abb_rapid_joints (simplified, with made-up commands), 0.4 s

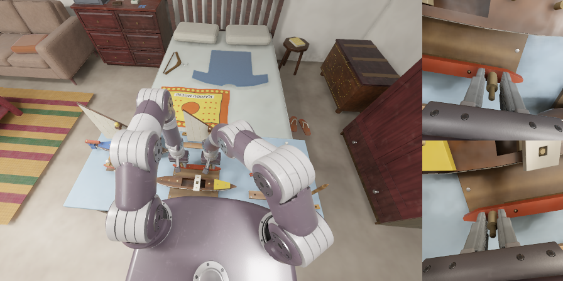R joints -35 45 58 53 0 24 35, 390 40 61, 0 0 -100, 0 100 0, 20. L joints 2 54 30 96 -18 0 16, 388 201 59, 0 0 -100, 0 100 0, 28. Torso joints 833. Base. Head 5 57. Camera 11 7 915, 54 5 -84, 9 -100 0
T_ROB_R: MoveAbsJ [-34.8,45.3,57.6,53.1,-0.3,24.3,34.9], v10, fine, tool0;
T_ROB_R: g_MoveTo 19.9;
T_ROB_L: MoveAbsJ [1.9,53.9,29.6,96.1,-17.8,0.4,16.1], v10, fine, tool0;
T_ROB_L: g_MoveTo 27.6;
Set_torso [832.6];
Set_base [0.0,0.0,0.0];
Set_head [5.0,57.4];

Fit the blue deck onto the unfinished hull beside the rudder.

T_ROB_R: MoveAbsJ [-34.8,44.8,57.9,53.5,-0.3,24.0,35.0], v10, fine, tool0;
T_ROB_R: g_MoveTo 27.6;
T_ROB_L: MoveAbsJ [1.8,53.4,29.3,96.6,-17.6,0.7,16.1], v20, fine, tool0;
T_ROB_L: g_MoveTo 27.7;
Set_base [0.1,0.0,0.0];
